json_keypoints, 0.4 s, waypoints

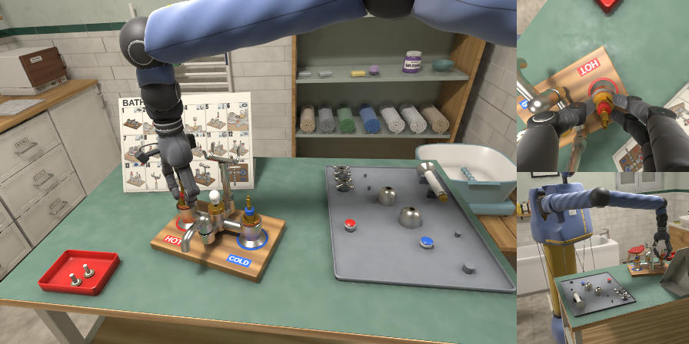R 858 99 112, 1 0 -100, 98 18 1, 27, tips 0 -24 175, 15 25 178, -15 25 178. Base. Camera 227 148 552, 78 -31 -54, -40 -92 -6
{"arm": {"points": [857.4, 99.6, 232.3, 835.4, 95.0, 112.1, 881.6, 103.4, 112.5], "thumb": [0.0, -24.4, 175.4], "index": [15.2, 25.2, 177.7], "middle": [-15.2, 24.9, 178.0]}, "base": [0.0, 0.0, 0.000]}

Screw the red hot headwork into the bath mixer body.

{"arm": {"points": [857.2, 100.9, 232.5, 843.3, 79.2, 112.4, 873.7, 121.5, 112.6], "thumb": [0.0, -27.8, 176.5], "index": [15.2, 27.8, 177.6], "middle": [-15.2, 27.1, 178.0]}, "base": [0.0, -0.1, 0.000]}
